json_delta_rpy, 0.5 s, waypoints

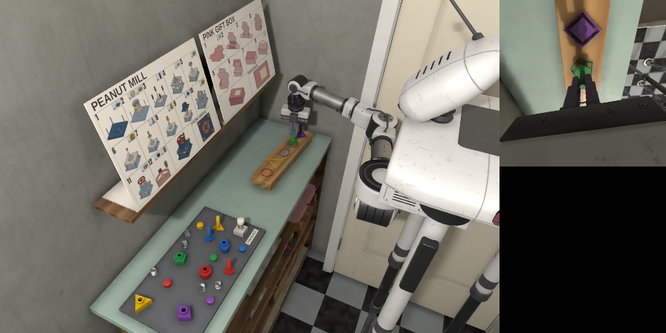R 646 -457 102, -1 0 -100, -99 -15 1, 11. Base. Camera 233 817 1015, 34 -69 -64, -90 -44 1

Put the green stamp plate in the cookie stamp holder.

{"arm": {"position": {"x": -0.1, "y": 0.0, "z": -8.4}, "grip": 0.00}, "base": {"forward": 0.0, "left": -0.1, "turn_left": 0.0}}
